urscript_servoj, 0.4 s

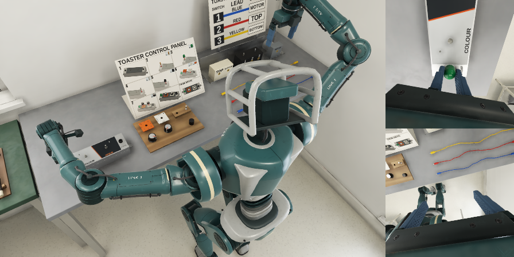R joints -5 138 36 82 -41 116 -158, 336 -344 431, 0 0 -100, 0 -100 0, 110. L joints 114 72 -120 65 -81 87 70, 448 585 76, 0 0 -100, -98 19 0, 26. Torso joints 326. Base. Camera -277 458 1016, 52 -34 -78, -51 -86 4
servoj([-0.0809, 2.4027, 0.6271, 1.4267, -0.7138, 2.0161, -2.7638]) # right
rq_move(0) # right
servoj([1.9880, 1.2620, -2.0867, 1.1401, -1.4071, 1.5176, 1.2178]) # left
rq_move(195) # left
set_torso([0.326])
set_base([0.000, 0.000, 0.0000])

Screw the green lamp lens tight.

servoj([-0.0810, 2.4013, 0.6264, 1.4307, -0.7144, 2.0133, -2.7623]) # right
servoj([1.9864, 1.2629, -2.0877, 1.1437, -1.4133, 1.5086, 0.3239]) # left
rq_move(255) # left
set_torso([0.327])
set_base([0.000, 0.000, 0.0001])
